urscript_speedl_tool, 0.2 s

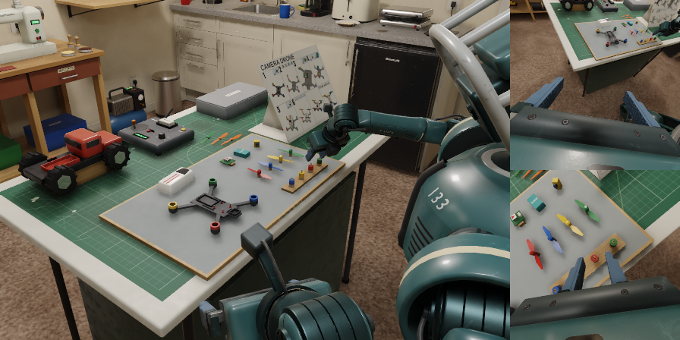R 191 590 1161, -25 81 54, 91 0 42, 38. L 1 405 394, -27 58 76, 94 1 33, 110. Base. Camera 674, 0 48 87, 100 -1 0

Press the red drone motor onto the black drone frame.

speedl(in_tool([-0.006, -0.009, 0.066, 0.00, 0.00, 0.00]), a=5) # right
rq_move(168) # right
speedl(in_tool([0.000, 0.000, 0.000, 0.00, 0.00, 0.00]), a=5) # left
rq_move(0) # left
set_base([0.000, 0.000, 0.00])
